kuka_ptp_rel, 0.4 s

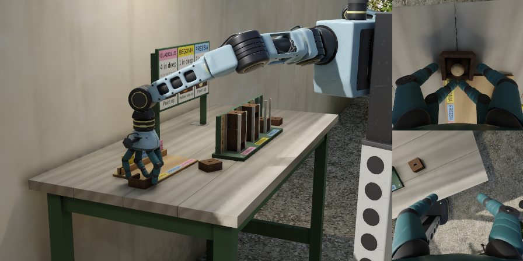R joints 83 103 -65 135 -84 89 -58, 353 -368 240, 25 0 -97, 1 -100 0, 69, tips 19 -43 131, 19 43 131, -19 92 115, -19 -92 115. L joints 68 99 -98 69 -75 64 -15, 268 687 23, 0 0 -100, 95 32 0, 69, tips 19 42 131, 19 -42 131, -19 -8 131, -19 9 131. Torso joints 700. Base. Camera -868 1554 498, 71 -66 -24, -68 -73 0

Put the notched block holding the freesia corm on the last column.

R: GRIP(69.2)
L: GRIP(38.7)
L: SET_thumb({thumb_x 0.0, thumb_y -10.1, thumb_z 0.0})
L: SET_index({index_x 0.0, index_y 10.3, index_z 0.0})
L: SET_middle({middle_x 0.0, middle_y -14.8, middle_z 0.7})
L: SET_ring({ring_x 0.0, ring_y 14.2, ring_z 1.0})
